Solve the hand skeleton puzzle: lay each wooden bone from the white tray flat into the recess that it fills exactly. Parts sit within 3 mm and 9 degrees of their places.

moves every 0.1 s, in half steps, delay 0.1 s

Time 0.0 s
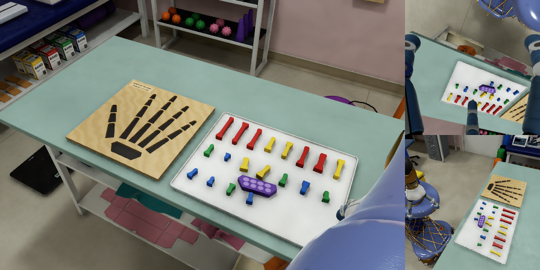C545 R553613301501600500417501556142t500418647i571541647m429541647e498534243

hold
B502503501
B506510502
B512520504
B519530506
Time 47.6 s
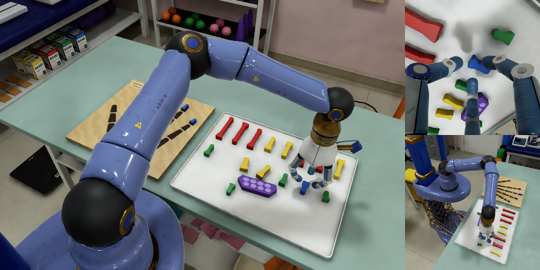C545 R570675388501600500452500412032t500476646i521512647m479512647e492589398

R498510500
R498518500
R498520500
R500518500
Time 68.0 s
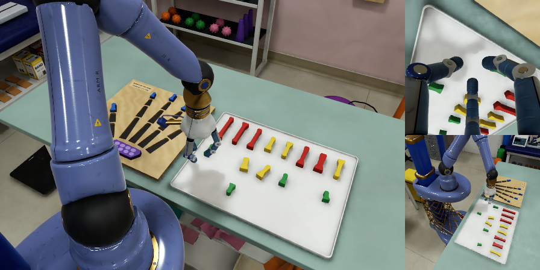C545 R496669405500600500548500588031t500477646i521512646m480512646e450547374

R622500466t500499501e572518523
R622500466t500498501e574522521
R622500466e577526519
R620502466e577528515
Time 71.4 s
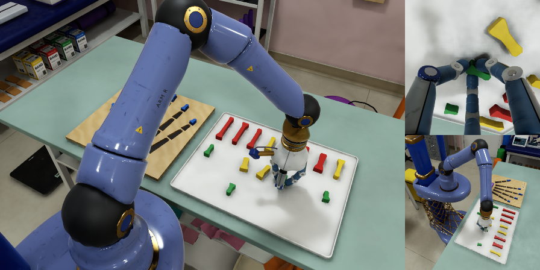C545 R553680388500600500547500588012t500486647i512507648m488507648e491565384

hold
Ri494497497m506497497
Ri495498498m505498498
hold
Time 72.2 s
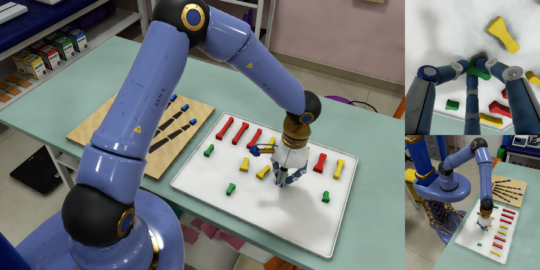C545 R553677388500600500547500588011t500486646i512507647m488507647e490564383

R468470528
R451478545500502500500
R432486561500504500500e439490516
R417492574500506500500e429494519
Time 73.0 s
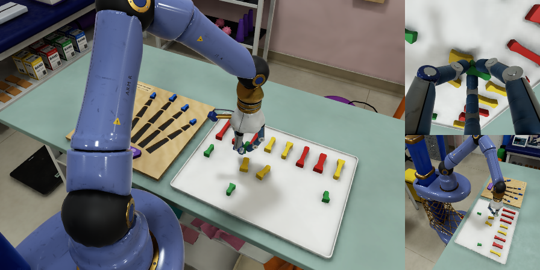C545 R526670413501600500552500585011t500487646i512507647m488507647e468558386

R405498583500506500500
R405498583500506502500
R407498583500504502500
R407498583502504502500e443524514
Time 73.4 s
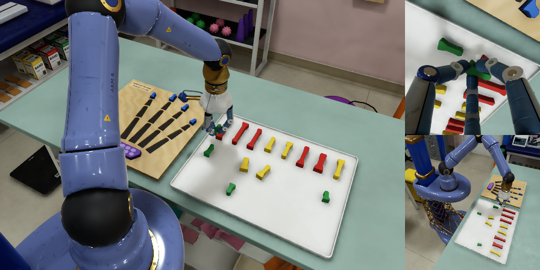C545 R506670431501600499555500583011t500487646i512507647m488507647e454561389

R407498583502506500500
R407500581
R417504574500504502500
R432508561502504502500
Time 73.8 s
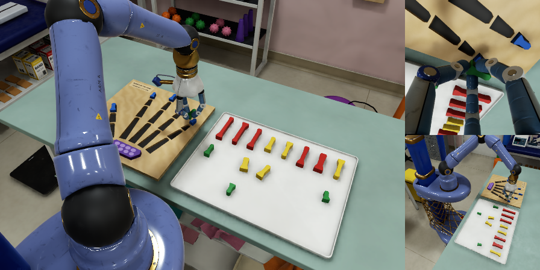C545 R486669449501600499558500581011t500487646i512507647m488507647e442567392

R453516543
R470524528502502500500
R483522515
hold
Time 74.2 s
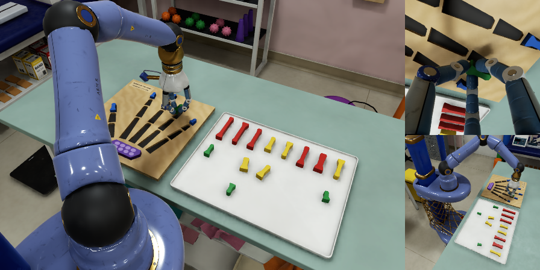C545 R477673457501600500560500580011t500487646i512507647m488507647e438573396

Rt500501499i494498497m506498497
hold
hold
R500508500
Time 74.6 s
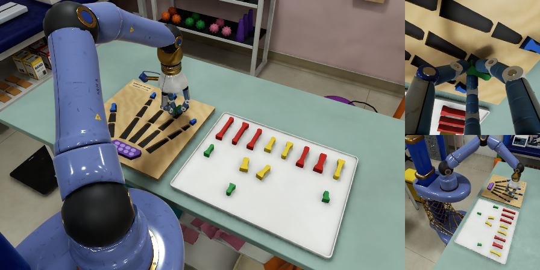C545 R476674458501600500560499580011t500486646i512506647m488506647e438573396

R500516500500498500500
R500520500
R500516500
R500512500
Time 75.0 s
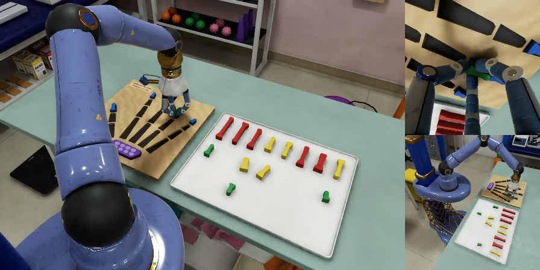C545 R476677458501600500559499581011t500486646i512506647m488506647e438575397

R502508500
R502504500e496506502
Re494506502
hold
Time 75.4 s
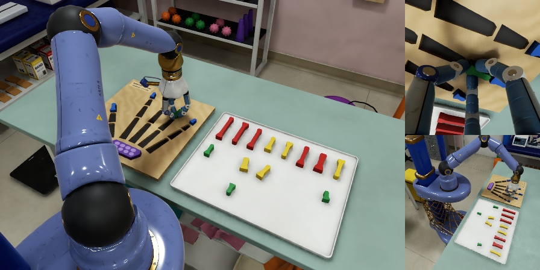C545 R476679458501600500559499581011t500486646i512506647m488506647e438576397

hold
Rt500501500i496499498m504499498
Ri499500499m501500499
Rt500499500i501500500m499500500
Ri501501500m499501500
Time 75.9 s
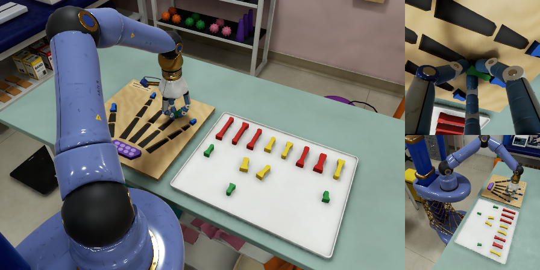C545 R476679458501600500559499581012t500486646i512506647m488506647e438576398

Rt500497500i502501500m498501500
Rt500497500
Rt500494500i506504500m494504500
Rt500493500i507505500m493505500
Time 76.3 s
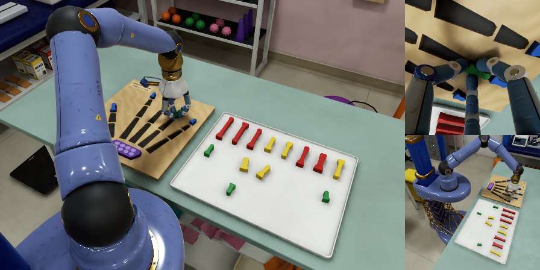C545 R476679458501600500559499581016t500483646i514507647m486507647e438576398

Ri506504500
hold
R500498498
R500484498
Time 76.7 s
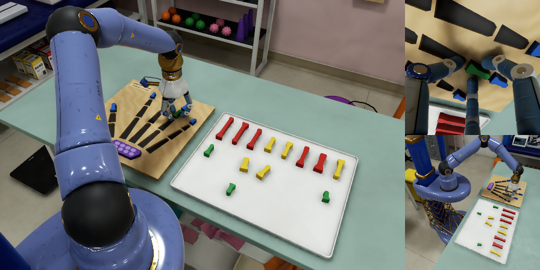C545 R476679458501600500559499581031t500477646i520512647m480512647e438576398

R502468498
R511462491500498500500
R525464482
R544472465500496500500
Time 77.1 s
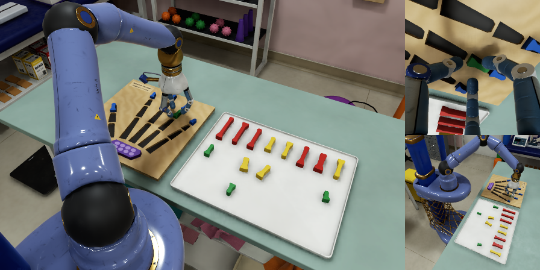C545 R477673457501600501559499581032t500476646i521512647m479512647e438573396

R561478452500494500500
R582486436498492500500e537470487
R595494425498490500500e545474489
R601500421498490500500e553476488
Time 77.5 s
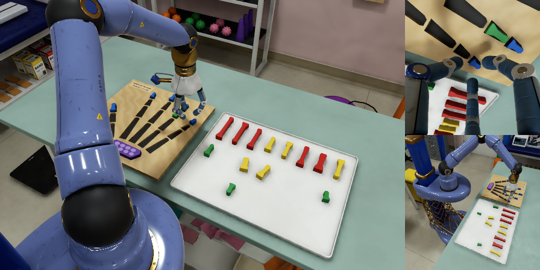C545 R490669447501600501555499583032t500476646i521512647m479512647e444566392

R603500421500490500500e559478488
R601500421500490500500e561482490
R599500421498492500500
R601498421498492498500
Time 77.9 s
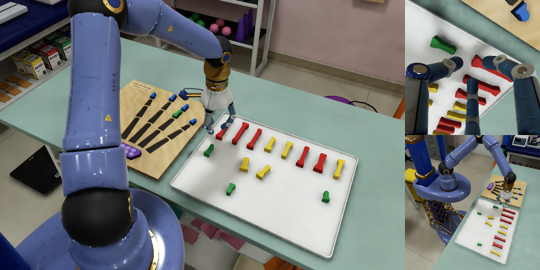C545 R511669430500600501549499587032t500476646i521512647m479512647e456561390

R601500423500490498500
R601500421500490500500e567500487
R601500421500490500500
R601500421498490498500
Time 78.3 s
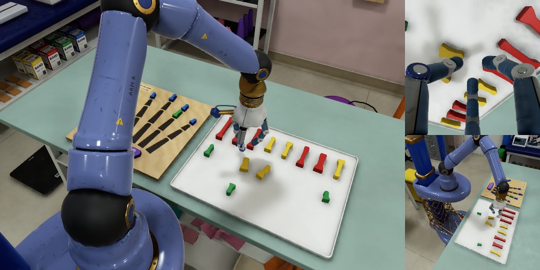C545 R530669415500600500543500590032t500476646i521512647m479512647e471559387

R601500421498492498500
R601500421500492500500
R599500423500490500500e573518479
R599500423500490498500e571524479
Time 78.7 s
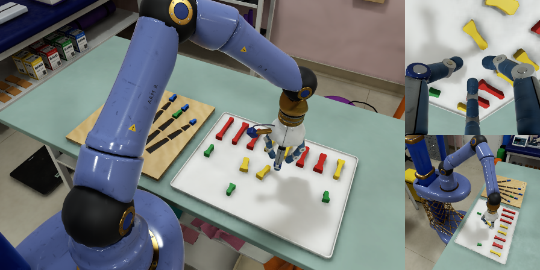C545 R554669396500600500536500593032t500476646i521512647m479512647e488562382

R595502425500492498500e570526475
R580508436500494498500e562526476
R563516452500494498500e551526480
R542526469e537526487
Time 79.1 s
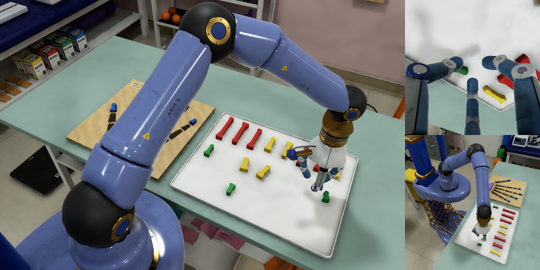C545 R573670380500600499531501595032t500476646i521512647m479512647e503567377

R527530480500498498500e528522494
R511520491e512512499
R502506498e502504500
Re498500500
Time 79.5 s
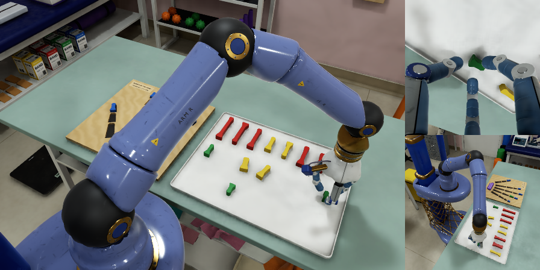C545 R580675375500600499528501596032t500476646i521512647m479512647e509572375

hold
R500502500
R500510500
R500518500
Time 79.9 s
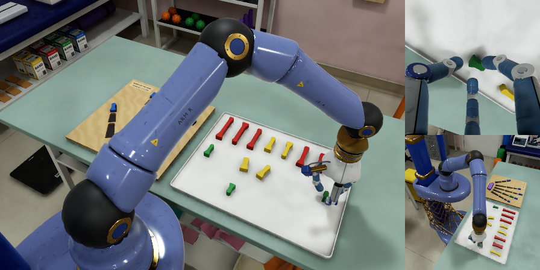C545 R580675375501600499528501596032t500476646i521512647m479512647e509572376

R500520500
R498516500
R498512500
R500508500
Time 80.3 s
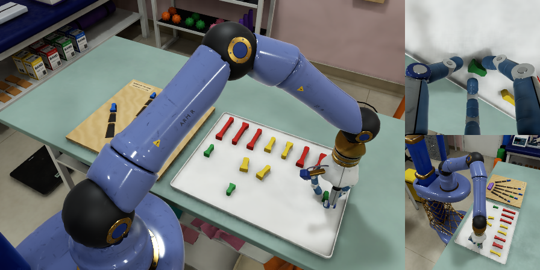C545 R580679375501600499528501596032t500476646i521512647m479512647e510574376

hold
hold
hold
Rt500504501i495497500m505497500
hold
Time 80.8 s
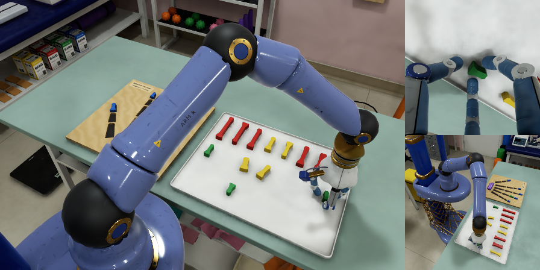C545 R580680376501600499528501596032t500476646i521512647m479512647e510574376

Rt500505500
Rt500506500i495497500m505497500
Rt500506500i495497500m505497500
Rt500505500i495497500m505497500
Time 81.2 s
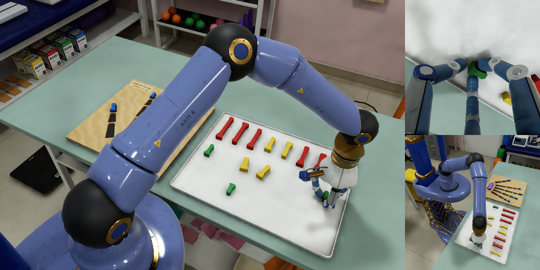C545 R580680376501600499528501596019t500483647i515508647m485509647e510574376

Rt500506500i495497500m505497500
Rt500506500i499500500m501500500
Rt500506500m501500499
Rt500503498i494497497m506497497
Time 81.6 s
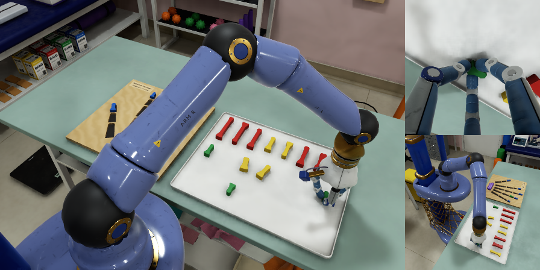C545 R580680376501600499528501596011t500488647i513507648m487507648e510574376

Rt500501498i493496497m507496497
Rm507496497
Rm506497498
Ri494498498m506498498
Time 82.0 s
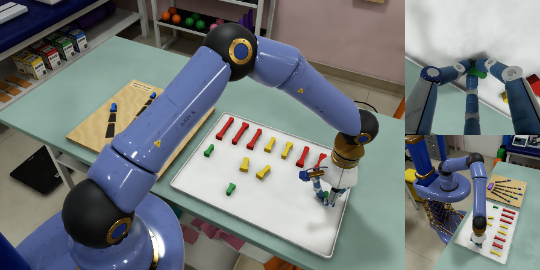C545 R580680376501600499528501596010t500489647i512506647m488506647e510574376

hold
R500490498
R500474498
R494464504500502500500
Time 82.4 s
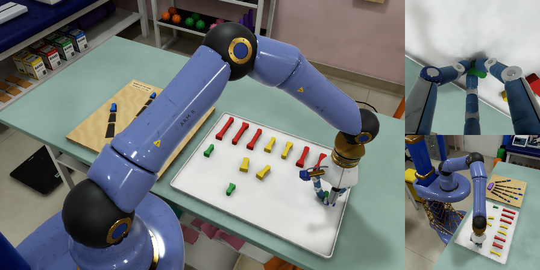C545 R580679375501600499528501596010t500489647i512506648m488506648e510574376

R483462513500504500500
R466468524500506500500
R444476538500508500500e451472519
R425484553500512502500e438474528
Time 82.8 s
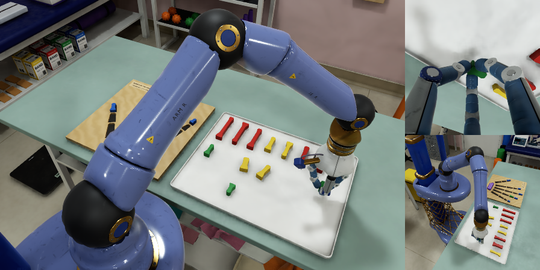C545 R575672379501600500532500595010t500489647i512506648m488506648e505568376

R408490564500516502500e426472529
R397494571500516500500e420472528
R395498573500516500500e417478524
R397498573500516502500e421484521
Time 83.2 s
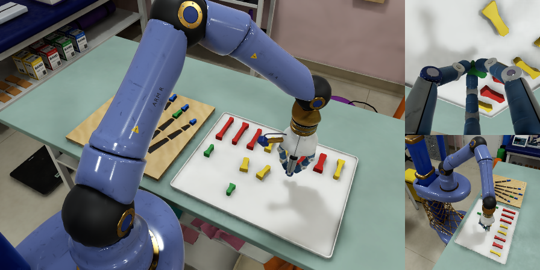C545 R558670391501600500541500591010t500489647i512506648m488506648e490562382

R399498571500516502500
R397498571500516502500
R397498573500518502500
R397498573500518502500e423500513
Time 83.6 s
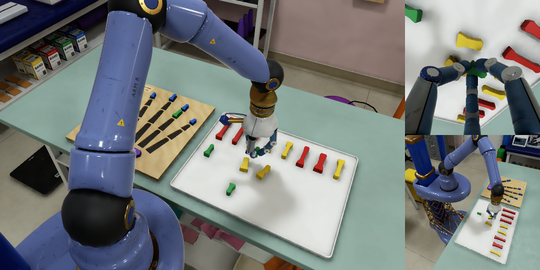C545 R533669409501600500553499585010t500489647i512506648m488506648e473559386

R397498571500516502500e423506513
R397498571500516502500i493499497m506499497
R397498571500516500500
R397498573500516500500
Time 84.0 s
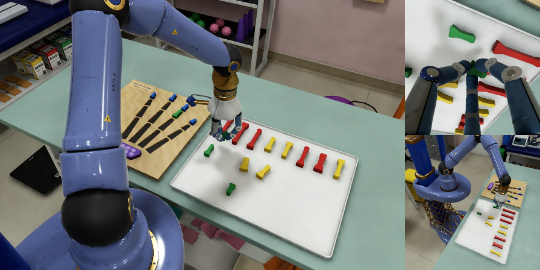C545 R514669422501600500562500578010t500489647i512506648m488506648e456559388

R399500571500516502500
R408504564500516502500e445522510
R427510551500512500500e455524511
R444518538502508500500e469524510
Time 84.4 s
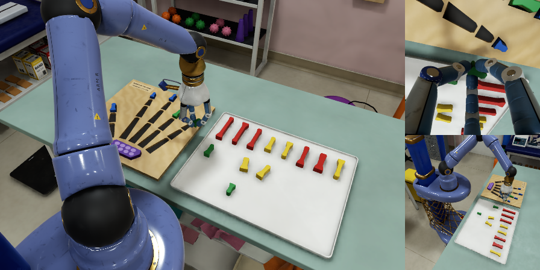C545 R491669439501600499572500570010t500489646i512506648m488506647e443563390

R466526524502506502500
R483522513
R494512504
hold
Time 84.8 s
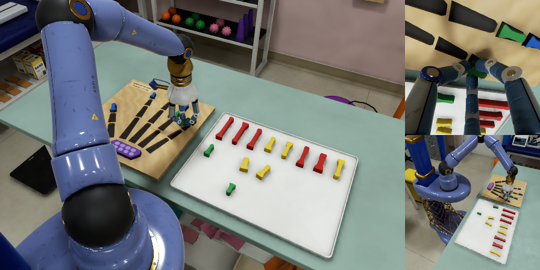C545 R484674443501600500574500567010t500489646i512506648m488506647e438567392

hold
hold
R500508500500496500500
R500516500500494500500
R500518500
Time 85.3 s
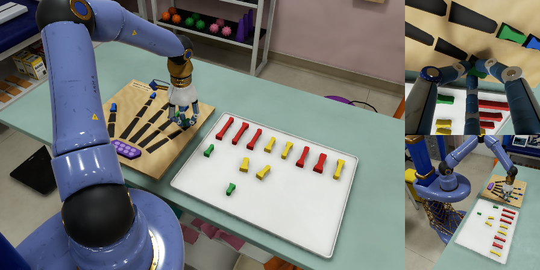C545 R484674443500600500574500567010t500489646i512506648m488506647e439568392

R500516498
R500512498
R500508500
R500504500
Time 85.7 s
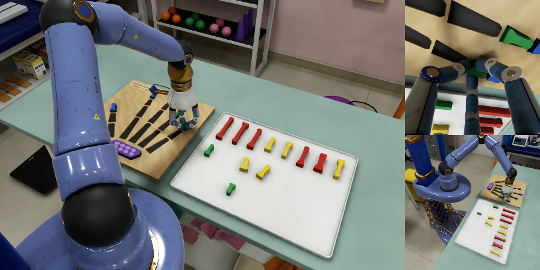C545 R484678443500600500572500569010t500489646i512506648m488506647e439569393

R500502500
hold
hold
Rt500501500i497499499m503500499
Rt500501500i500500501m501500500
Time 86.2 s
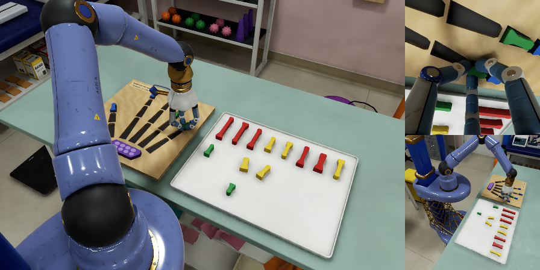C545 R484679443500600500572499569010t500489646i512506647m488506647e439569393

Rt500499500i501501500m499501500
Rt500498500i502501500m498501500
Rt500497500i503502500
Rt500497500i503502500m497502500
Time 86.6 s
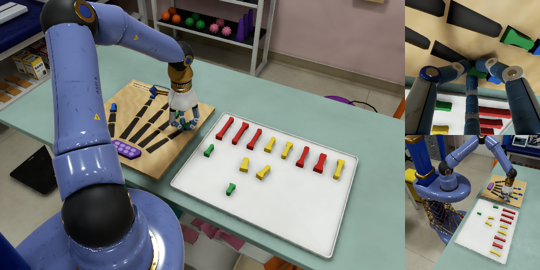C545 R484679443500600500572500569012t500487647i513507647m486507647e439569393

Rt500492500i508505500m492505500
Rt500490500i511507500m490507500
Ri511507499m490507499
Rm493506499
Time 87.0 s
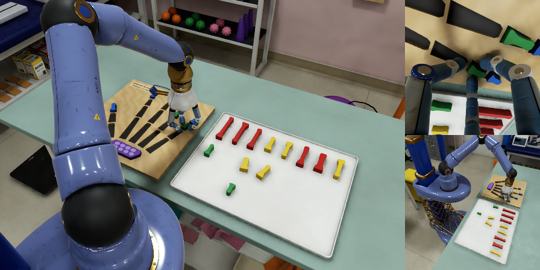C545 R484679443500600500572500569025t500480647i518510647m481510647e439569393

Ri502502500m497502500
Ri498499501m502499501
Ri496498501m504497501
hold
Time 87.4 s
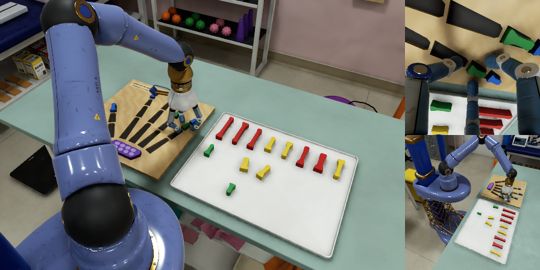C545 R484679443500600500572500569038t500476647i524514647m475515646e439569394

R500492500i497498500m504498500
R500476500m503498500
R504468494500498500500m501499500
R511474485500496500500
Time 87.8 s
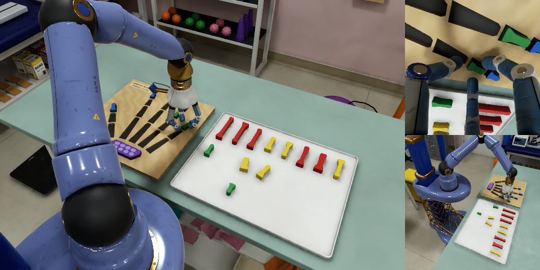C545 R484677443500600500572500569032t500476647i521512647m480512647e439568393

R522482468500490500500
R535488450500482500500i501500500m499501500
R546492433500478500500e525468480
R555496418498474500500
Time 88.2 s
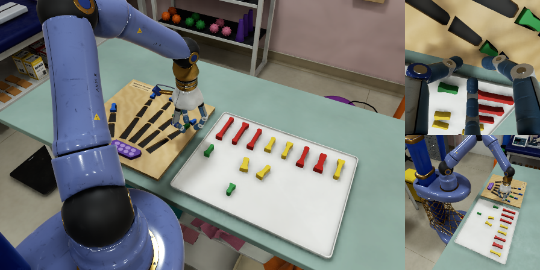C545 R489672435500600501565499576031t500476647i520512647m480512647e442562389

R555502418498474500500
R547508431500476500500
R535510450500482498500
R520514469498490498500
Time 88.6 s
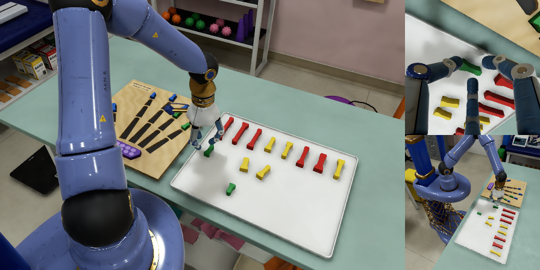C545 R500673419500600501551499586032t500476647i521512647m479512647e450556384

R511512483498496500500
R504508494498498500500
R502502498
hold
